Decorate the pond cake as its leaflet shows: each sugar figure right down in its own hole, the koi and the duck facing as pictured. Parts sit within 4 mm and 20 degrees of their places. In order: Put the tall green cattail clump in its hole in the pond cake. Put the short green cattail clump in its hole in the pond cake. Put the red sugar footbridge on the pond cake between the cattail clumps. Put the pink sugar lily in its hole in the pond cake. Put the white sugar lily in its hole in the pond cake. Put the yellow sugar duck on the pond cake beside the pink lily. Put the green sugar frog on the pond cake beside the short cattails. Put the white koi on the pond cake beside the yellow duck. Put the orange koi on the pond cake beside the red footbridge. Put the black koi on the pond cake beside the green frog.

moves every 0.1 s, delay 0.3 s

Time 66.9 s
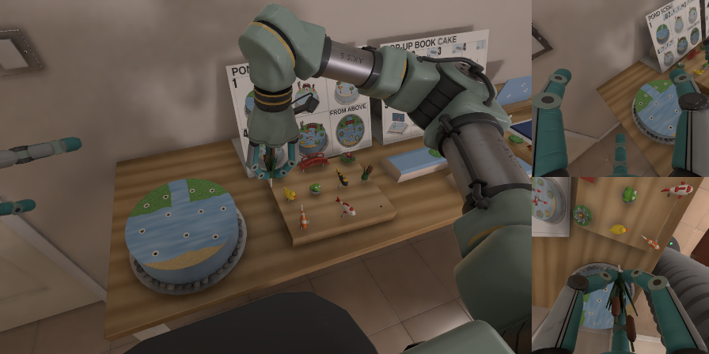C547 R499592341501600499515499401010t500487646i509505647m487508646e567551339 L415561315518547587596472495142t500582647i571459647m429459647e359568224 E481546

R440499495500487501500
R440499495501487501500
R440500495501488501500e438496488
R440501495501488501500e438498484
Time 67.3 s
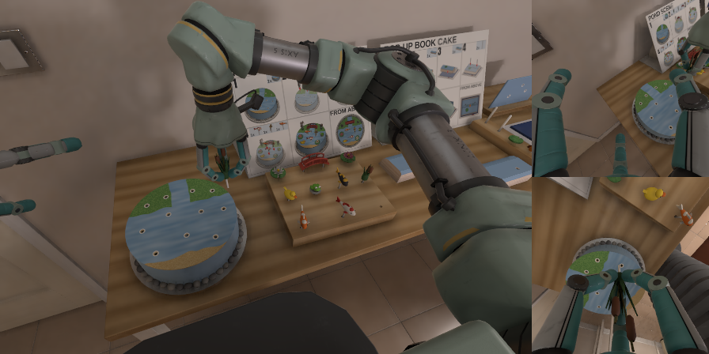C547 R480591339501600499528499404010t500487646i510505647m487508646e545548340 L415561315518546587596472495142t500582647i571459647m429459647e359568224 E481546

R440504495500488501500
R444507495500487501500
R451510496501487501500
R465513497501488501500
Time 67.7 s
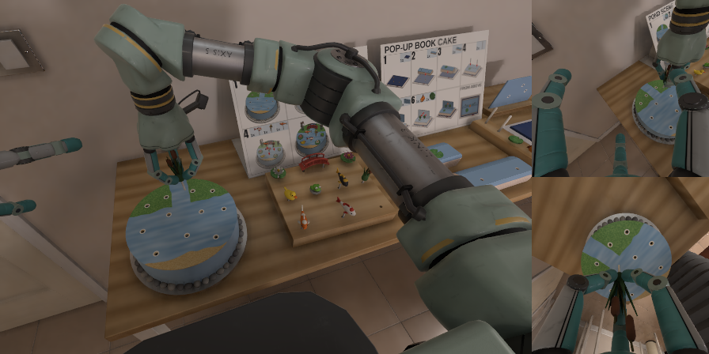C547 R457592337501600500543500410010t500487646i510505647m487508646e523546336 L416561314518546587596472495142t500582647i571459647m429459647e359568224 E481546

R481516498501491501500
R493514499500493501500i490494494m511492493
R500508499
hold
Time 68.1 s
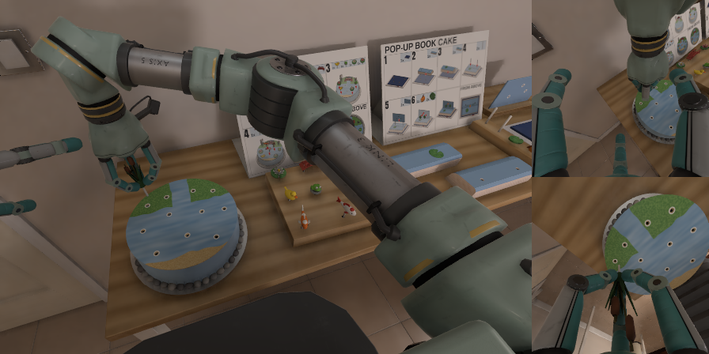C547 R437595336501600500557499418010t500487646i510505647m487508646e505546328 L416561315518546587596472495142t500582647i571459647m429459647e359568225 E481546

hold
Rt500507497i491495495m509493495
R501499499t500506498i493496497m507494496
R502500499
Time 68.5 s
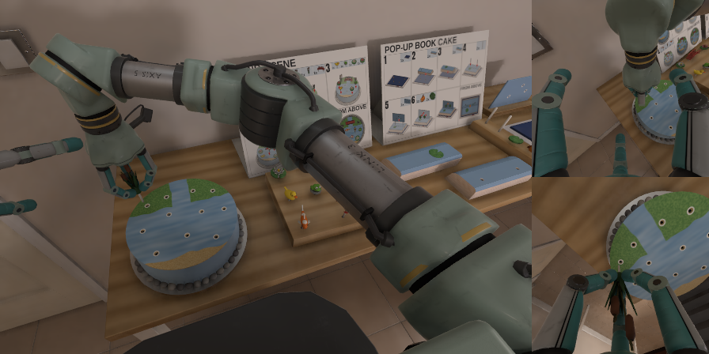C547 R433600336500600500564499423010t500486646i510505646m487507646e503548327 L416561315518546587596472495142t500582647i571459647m429459647e359568225 E481546

R503504500500500498500
R504506500t500507497i493496496
R503506499500500498500
R502504499
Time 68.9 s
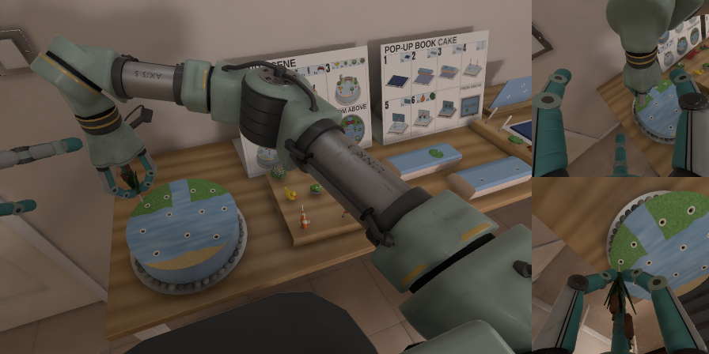C547 R433600336500600500564500423011t500486647i510505647m486507646e503549327 L416561315518546587596472495142t500582647i571459647m429459647e359568225 E481546

R502503499
R502503499
R502505499
R502508499
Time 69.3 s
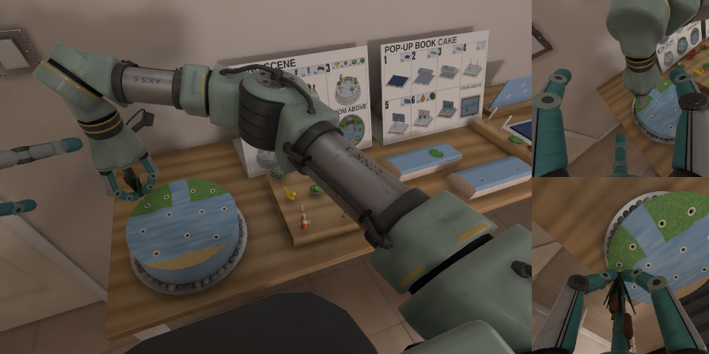C547 R434602336502600500564498423011t500486647i510505647m486507646e502550326 L416561315518546587596472495142t500582647i571459647m429459647e359568225 E481546

R502511499
R502513499
R501513499
R501512499
